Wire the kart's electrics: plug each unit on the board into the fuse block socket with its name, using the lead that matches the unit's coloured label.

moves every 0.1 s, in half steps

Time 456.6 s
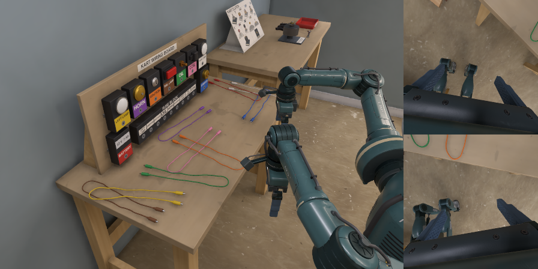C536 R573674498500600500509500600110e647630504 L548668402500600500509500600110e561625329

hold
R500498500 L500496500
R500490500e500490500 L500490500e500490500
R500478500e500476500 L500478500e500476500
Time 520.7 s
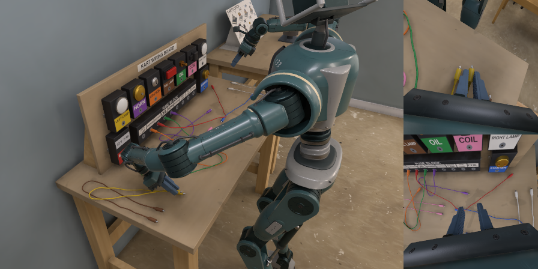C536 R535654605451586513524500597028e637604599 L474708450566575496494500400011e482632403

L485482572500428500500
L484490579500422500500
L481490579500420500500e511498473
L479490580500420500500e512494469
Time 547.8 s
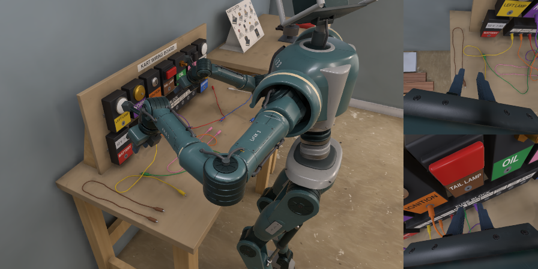C536 R471671570447571546566501575028e565663564 L448654444463586534568500574028e509610362

R569534603503514503500
R569534603504516502500e581510548
R568536601506516503500
R566536602504514504500
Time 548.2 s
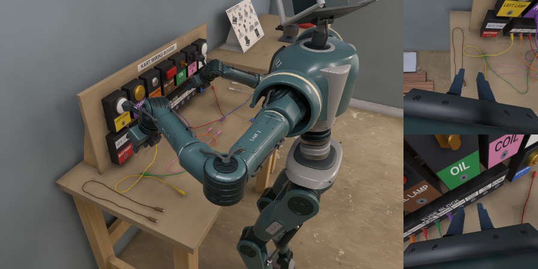C536 R486678591451569554574500567028e582666574 L448654444463586534568500574028e509610362

R566540600503514503500
R566544600503514503500
R565550598504516502500e571492523
R564550594504514502500
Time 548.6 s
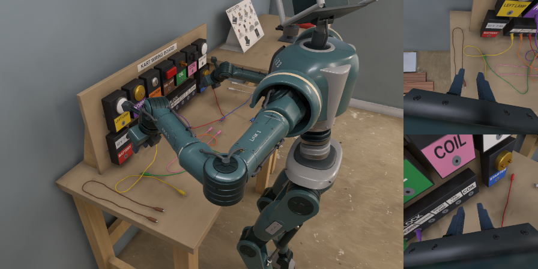C536 R500687611455566560580501559028e599666579 L448654444463586534568500574028e509610362

R557548584504512502500
R550544574501510501500
R535530552501508501500
R523518533501506501500
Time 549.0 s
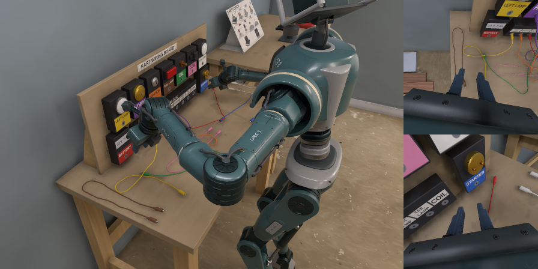C536 R511696626459565564585501553028e608664581 L448654444463586534568500574028e509610362

R511508514
hold
hold
hold
B500498500
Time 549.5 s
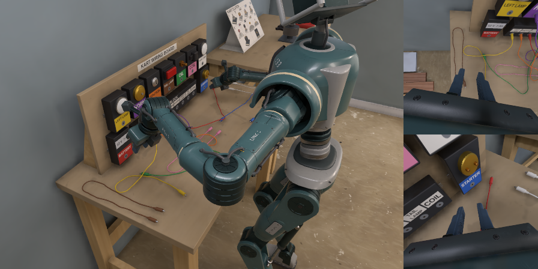C536 R513697628460564565585501552028e609664581 L448654444463586534568500574028e509610362

B500493500
B500486499
B500479498
B500473498
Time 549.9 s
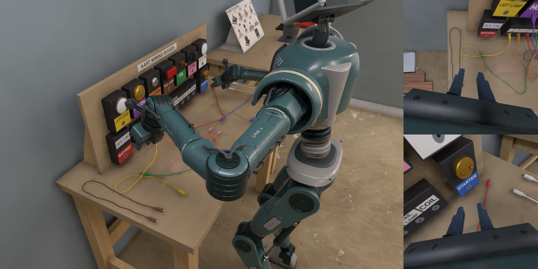C536 R515697633460564565585501552028e611664585 L450654448463586534568500573028e511610366

B500469498
B500466498
B500465498
B500467498
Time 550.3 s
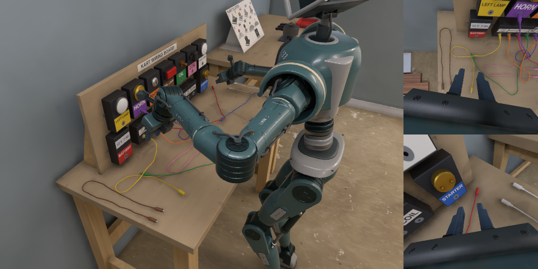C536 R523697645460564566586501552028e618664597 L457654461463586534568500573028e517610379

B500470498
B500475498
B500480499
B500487499
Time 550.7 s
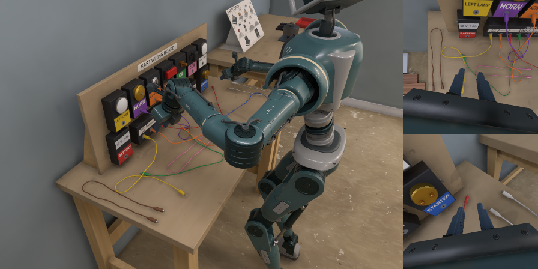C536 R529697656460564566586501551028e624664607 L462654472463586535569500573028e522610389

hold
hold
hold
hold
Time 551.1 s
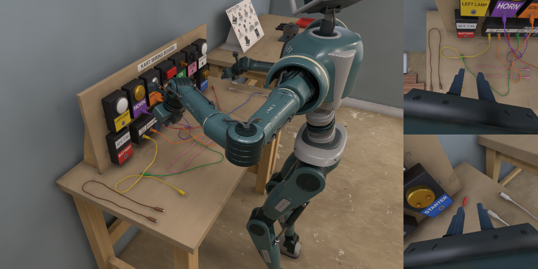C536 R529697657460564566586501551028e625664608 L462654473463586535569500573028e522610390

hold
R490508504
R479518506
R464536512500498500500
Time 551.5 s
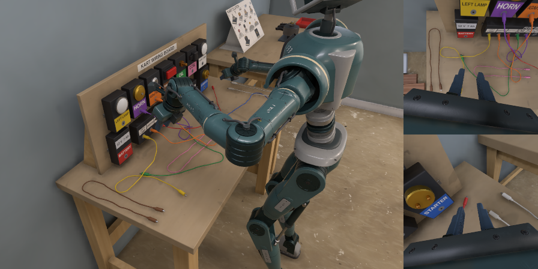C536 R527698657460564566586501551028e623665607 L462654473463586535569500573028e522610390

R456552517
R454560518500498500500
R461556517
R476540512500498500500
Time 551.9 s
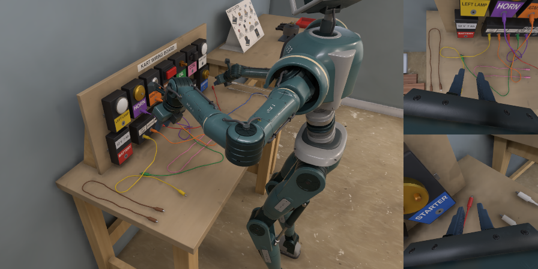C536 R519710662460564565585500552028e612667604 L462654473463586535569500573028e522610390

R489524505
R497512503
hold
hold
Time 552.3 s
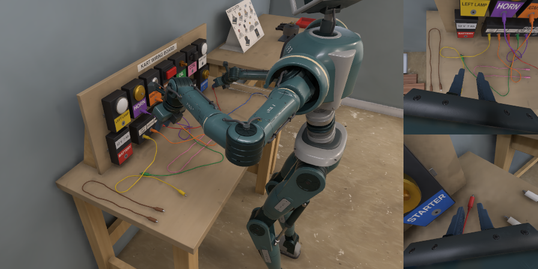C536 R517713663459564565585500553028e610667604 L462654473463586535569500573028e522610390

hold
R495506510500500500505
R488516519
R484522526500500497500
R482526528
